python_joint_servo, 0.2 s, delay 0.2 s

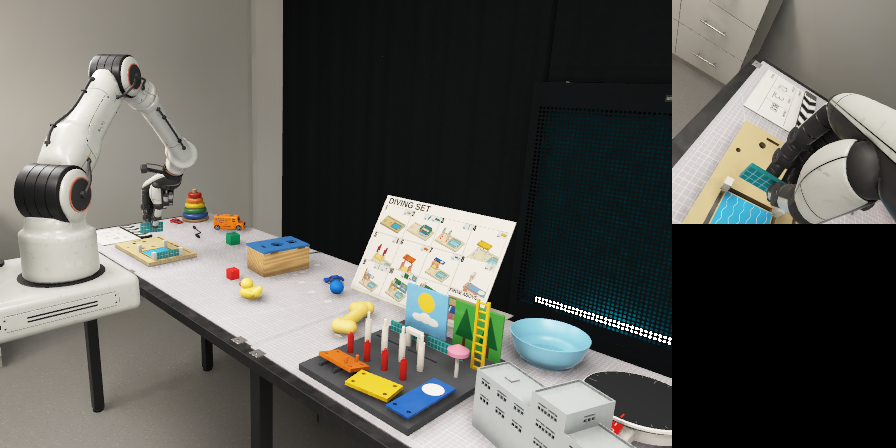R joints -37 42 87 42 48 -101, 508 519 115, -8 5 -100, 4 100 4, 1, tips 21 55 176, 33 77 178, 8 78 177, -15 61 79, -31 60 73. Torso joints 518. Base. Camera -280 -1204 587, 67 70 -25, 73 -68 3
arm.servo_j([-0.654, 0.726, 1.517, 0.738, 0.831, -1.764])
arm.gripper.move(0.001)
arm.move_thumb(0.021, 0.055, 0.176)
arm.move_index(0.033, 0.077, 0.178)
arm.move_middle(0.008, 0.078, 0.177)
arm.move_ring(-0.015, 0.061, 0.079)
arm.move_little(-0.031, 0.060, 0.073)
torso.move(0.518)
base.move(0.000, 0.000, 0.000)

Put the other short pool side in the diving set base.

arm.servo_j([-0.656, 0.786, 1.509, 0.827, 0.800, -1.849])
arm.gripper.move(0.000)
arm.move_thumb(0.022, 0.069, 0.172)
arm.move_index(0.032, 0.070, 0.176)
arm.move_middle(0.008, 0.072, 0.175)
arm.move_ring(-0.015, 0.062, 0.079)
